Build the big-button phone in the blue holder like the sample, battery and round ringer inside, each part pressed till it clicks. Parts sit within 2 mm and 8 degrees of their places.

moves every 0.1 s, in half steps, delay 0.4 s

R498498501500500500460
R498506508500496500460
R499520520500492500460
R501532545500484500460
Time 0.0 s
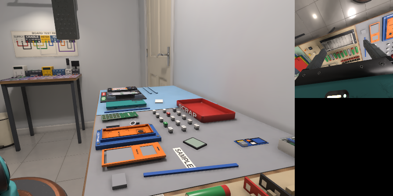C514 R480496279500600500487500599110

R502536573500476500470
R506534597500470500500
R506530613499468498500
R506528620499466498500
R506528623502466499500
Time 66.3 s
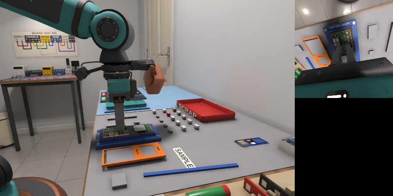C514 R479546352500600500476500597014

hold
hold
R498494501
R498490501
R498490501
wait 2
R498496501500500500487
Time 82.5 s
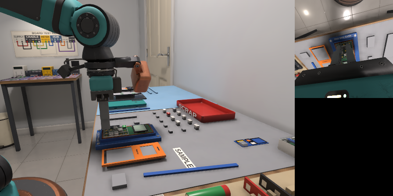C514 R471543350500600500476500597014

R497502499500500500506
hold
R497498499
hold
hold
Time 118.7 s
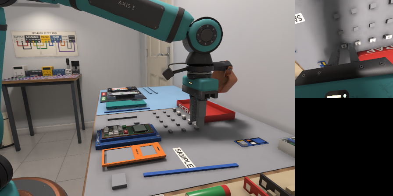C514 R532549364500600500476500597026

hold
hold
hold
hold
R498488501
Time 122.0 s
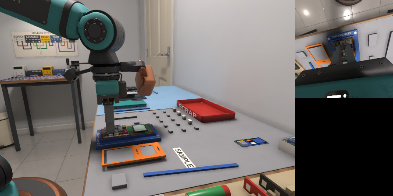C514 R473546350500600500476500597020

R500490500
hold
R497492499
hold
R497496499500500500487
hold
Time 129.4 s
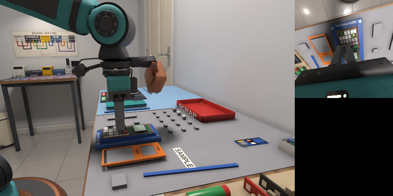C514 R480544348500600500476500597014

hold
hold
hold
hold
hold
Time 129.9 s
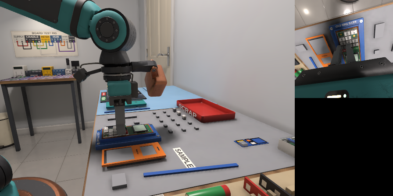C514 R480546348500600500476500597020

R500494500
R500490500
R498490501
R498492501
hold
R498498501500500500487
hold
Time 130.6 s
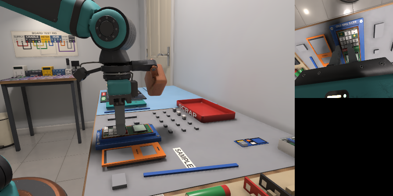C514 R480545348500600500476500597020

hold
hold
hold
R498502501
R498508501
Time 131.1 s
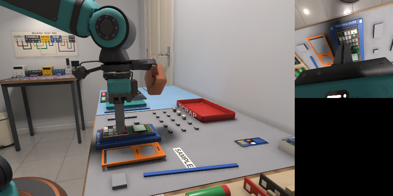C514 R480545348500600500476500597005

R498516501
R497518499
R497516499
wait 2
R497500499
R502486503
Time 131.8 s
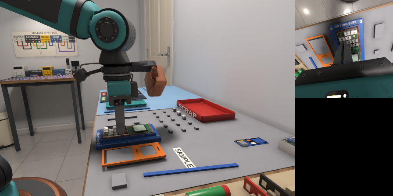C514 R480546348500600500476500597005

R525482520
R551482541499500498521
R578490561
R590494573
R598496577
R599498579
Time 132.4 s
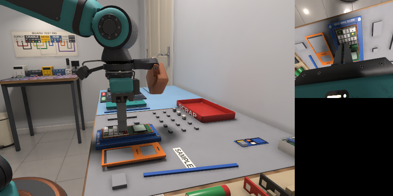C514 R484544351500600500476500597011

R602500579
R602502579
R598504577
R593508573
R578512561502500499500
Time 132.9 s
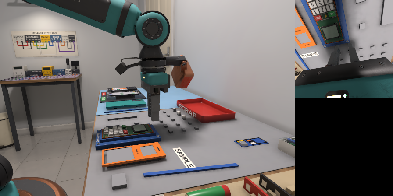C514 R506544368500600499476501597026

R559514547
R532510527
R512504511
hold
hold
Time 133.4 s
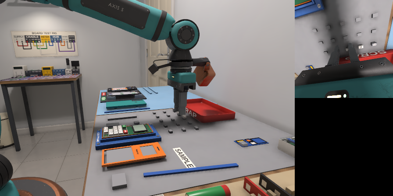C514 R526546383500600499476500597026

hold
R498508501
R498516501
R497516499
R499508498
hold
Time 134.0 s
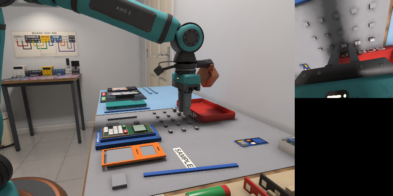C514 R527547384500600500476500597026

hold
R498498501500500500487
hold
hold
hold
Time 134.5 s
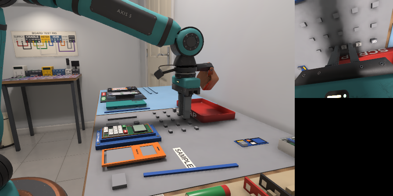C514 R528550384500600500476500597026

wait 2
R499488498
R493478497
R470468484
R442466469
R409470452
R391478442
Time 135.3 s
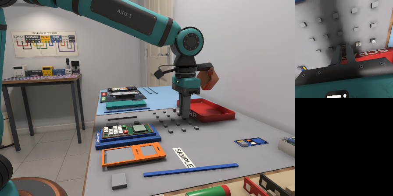C514 R528549384500600500476500597014

R381484439
R379488435
R380492437
R379496435
R381498439
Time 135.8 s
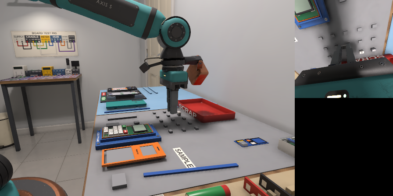C514 R511543376500600500476500597014

R385498441
R402502449
R424504461
R456504476
hold
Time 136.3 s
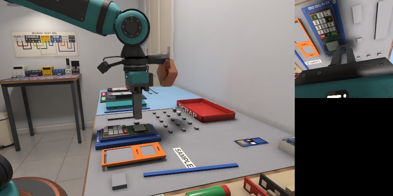C514 R485543361501600500476500597014

hold
hold
hold
R498504501
R498510501
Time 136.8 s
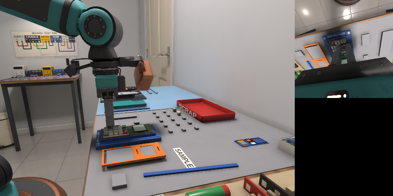C514 R472543355500600500476500597014

R498514501
R500512500
hold
R497502499500500500506
R497498499
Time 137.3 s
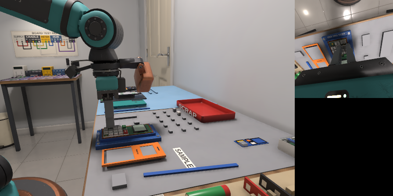C514 R472545355500600500476500597014

hold
hold
hold
hold
R498494501
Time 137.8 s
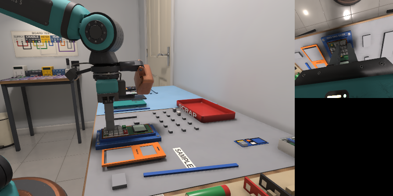C514 R472546355500600500476500597020

R498490501
R498490501
hold
hold
R499496498500500500487
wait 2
R498498501
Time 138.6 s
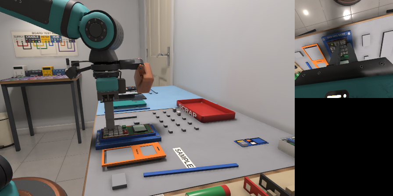C514 R472545355500600500476500597020

R498502501
R498506501
R497512499
R497518499
R497516499
hold
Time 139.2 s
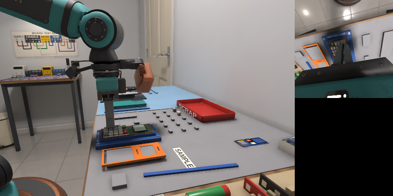C514 R473545355500600500476500597005

hold
R497500499
R502486503
R524482518
R547482536500500500521
R572490556
R583494565
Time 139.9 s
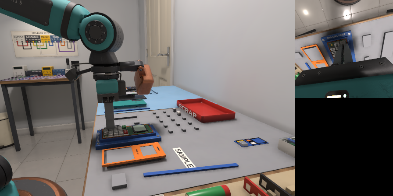C514 R472546355500600500476500597005

R592496571
R592498571
R593500573
R592500571
R595500572
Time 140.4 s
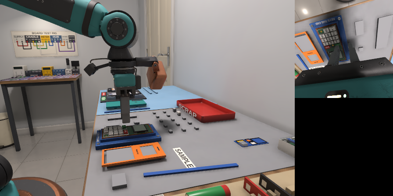C514 R486544365500600500476500597026

R594502570
R591504570
R586508566
R573510557
R554514543
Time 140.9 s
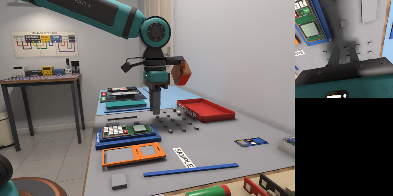C514 R507544381499600499476500597026

R531510525
hold
hold
hold
hold
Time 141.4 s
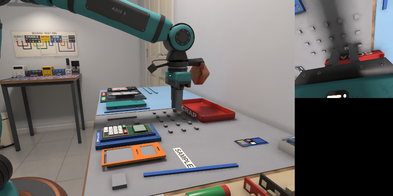C514 R524547394499600500476500597026

R499508498
R497516499
R497516499
R498508501
hold
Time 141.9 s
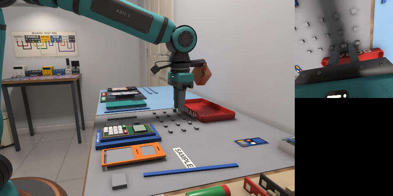C514 R525547395500600500476500597026

R500498500500500500487
R499498498
hold
hold
hold
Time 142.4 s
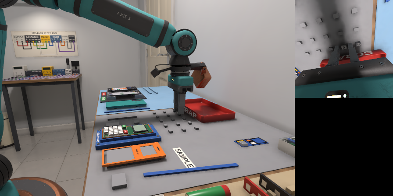C514 R525550395500600500476500597026

hold
R497488499
R493478497
R475470480
R451468458
R426472434
R412478419
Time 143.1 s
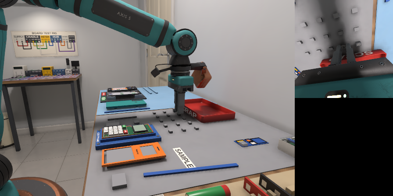C514 R525548395500600500476500597014

R406486413
R403490413
R402492411
R402492411
R402494411
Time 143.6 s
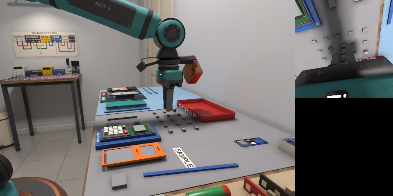C514 R510543381500600500476500597014

R402496411
R403498413
R408500417
R421502430
R438504445
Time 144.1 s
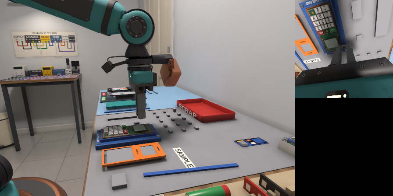C514 R488542361500600500476500597014

R463504469
R484500487
hold
hold
hold
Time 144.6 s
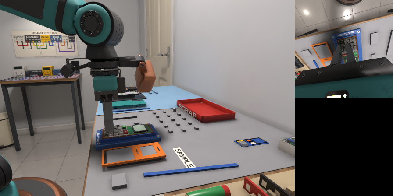C514 R472543346500600500476500597014

R497504499
R497510499
R497514499
R500512500
hold
R498502501500500500506
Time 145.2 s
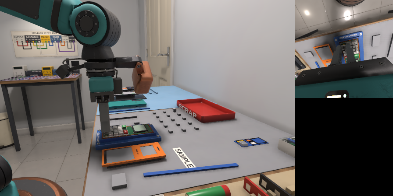C514 R472544346500600500476500597014

hold
hold
hold
hold
hold
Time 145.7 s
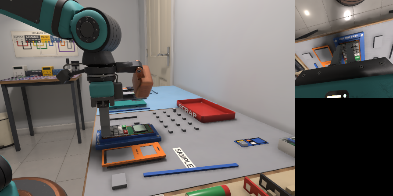C514 R472546345500600500476500597020

R498494501
R498490501
hold
R497492499
hold
R499496498499500498487
R500498500
